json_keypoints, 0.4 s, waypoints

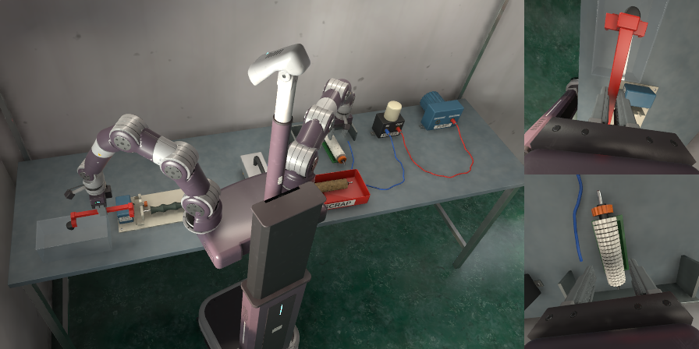R 344 -627 947, 0 0 -100, 22 97 0, 60. L 336 458 1038, 1 1 -100, 97 -25 0, 15. Base. Camera -791 550 2411, 55 -38 -75, -50 -86 7
{"right": {"points": [343.9, -626.2, 1067.2, 334.7, -665.6, 947.4, 352.5, -587.8, 947.0]}, "left": {"points": [335.0, 457.5, 1157.7, 352.6, 454.1, 1037.8, 319.0, 462.8, 1037.6]}, "base": [0.0, 0.0, 0.000]}

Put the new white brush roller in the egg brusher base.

{"right": {"points": [342.0, -624.9, 1005.1, 334.0, -664.4, 885.2, 351.1, -586.4, 885.0]}, "left": {"points": [335.0, 457.5, 1158.0, 345.5, 455.8, 1038.0, 326.1, 460.8, 1037.9]}, "base": [-0.1, 0.0, 0.000]}
